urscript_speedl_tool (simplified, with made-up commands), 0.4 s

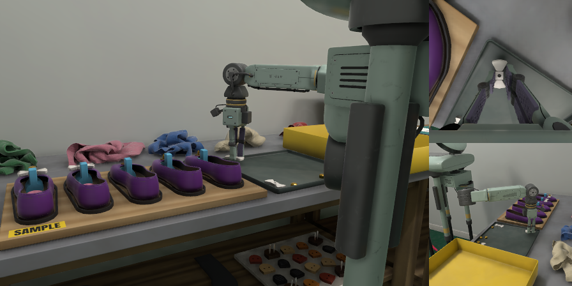R 68 256 1062, 0 100 0, 47 0 88, 20. Base. Camera 1131, 0 21 98, 100 -1 0

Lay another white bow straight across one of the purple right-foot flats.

speedl(in_tool([0.085, -0.139, -0.129, 0.01, 0.00, -0.55]), a=5)
rq_move(221)
set_base([0.000, 0.000, 0.000])
